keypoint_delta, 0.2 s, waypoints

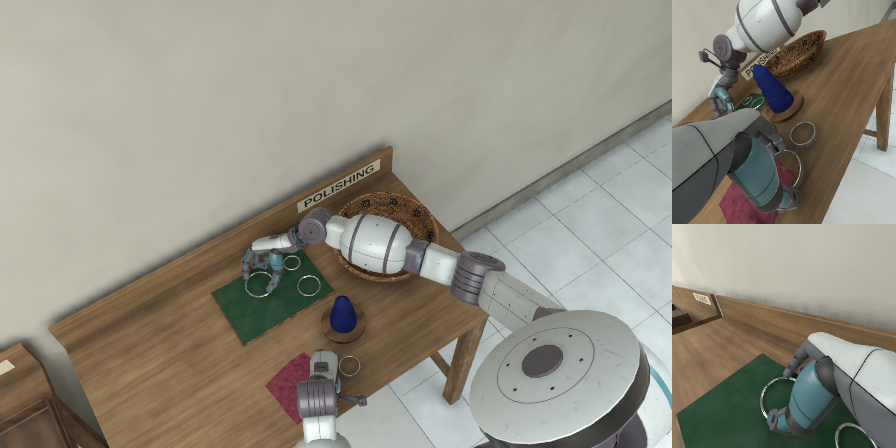R -275 1592 924, -30 81 -50, -86 0 51, 39, tips 23 18 153, 22 99 155, 9 56 79. L -76 1598 618, 0 100 1, 6 1 -100, 63, tips 22 -16 153, 30 -98 155, 5 -99 154. Base. Camera 1619, -3 82 57, 100 4 0

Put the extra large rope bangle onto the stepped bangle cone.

R502505499495500503503500498t498501500i499497500m500500501 L499500501498500515500500485t503459491i499526495m501515497 B500500500
